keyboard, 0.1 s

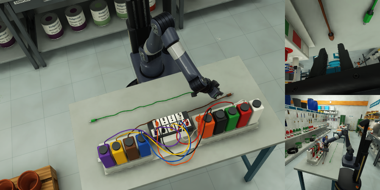R 290 1354 880, 59 76 26, -46 5 89, 24. Base. Camera 1443, -8 83 54, 100 10 0

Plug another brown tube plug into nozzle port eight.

> d3 f7 w2 i1 e1
